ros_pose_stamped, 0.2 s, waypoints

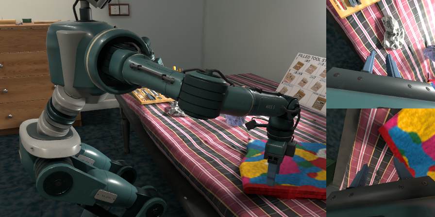R 383 -512 107, 0 0 -100, 87 49 0, 64. L 459 314 182, 34 0 -94, 60 -77 22, 28. Base. Camera -253 -982 575, 47 81 -34, 87 -50 0
right_pose: {position: {x: 0.3827, y: -0.5115, z: 0.1070}, orientation: {x: -0.503, y: -0.864, z: 0.001, w: 0.001}}
right_gripper: {position: 0.0642}
left_pose: {position: {x: 0.4592, y: 0.3136, z: 0.1822}, orientation: {x: 0.926, y: 0.334, z: 0.165, w: 0.057}}
left_gripper: {position: 0.0285}
base: {forward: 0.0000, left: 0.0000, turn_left: 0.000}

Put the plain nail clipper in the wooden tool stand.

right_pose: {position: {x: 0.3828, y: -0.5114, z: 0.1070}, orientation: {x: -0.504, y: -0.864, z: 0.002, w: 0.000}}
left_pose: {position: {x: 0.4593, y: 0.3137, z: 0.1819}, orientation: {x: 0.926, y: 0.334, z: 0.165, w: 0.058}}
base: {forward: -0.0052, left: -0.0206, turn_left: -0.008}
